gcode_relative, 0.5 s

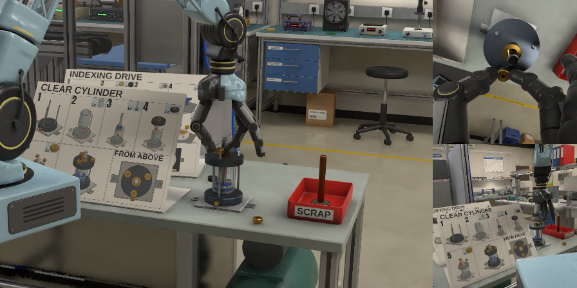R 667 -15 160, 0 0 -100, 66 -75 0, 17, tips 0 -23 175, 30 94 176, 0 16 177, -30 95 176. Camera -582 -1121 602, 72 65 -26, 67 -74 2

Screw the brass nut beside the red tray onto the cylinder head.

G91 G1 X1.0 Y-0.4 Z-8.0 A0.0 B0.0 C0.0 S1.7
